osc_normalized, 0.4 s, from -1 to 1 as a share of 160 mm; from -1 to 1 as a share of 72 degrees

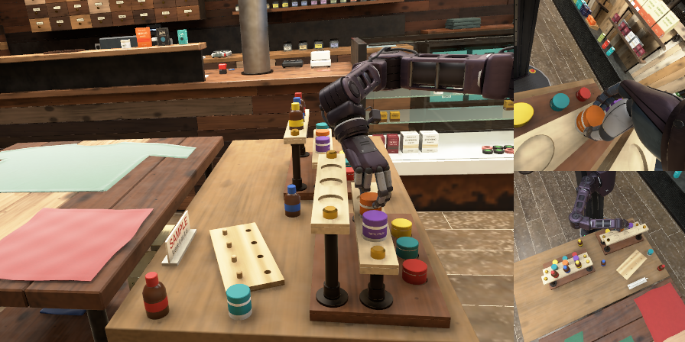R 412 -143 146, 1 1 -100, -15 99 1, 36, tips 13 11 105, 20 59 105, 5 60 106, -8 36 47, -18 35 43. Base. Camera 742 529 477, -16 -93 -34, -98 19 -7

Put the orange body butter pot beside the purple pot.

[0.011, 0.005, 0.208, 0.001, 0.001, -0.014, -0.67, 0.002, -0.078, -0.003, 0.002, 0.114, 0.001, 0.000, 0.116, -0.005, 0.001, -0.011, 0.022, -0.002, -0.010, 0.022, 0.000, 0.000, 0.000]
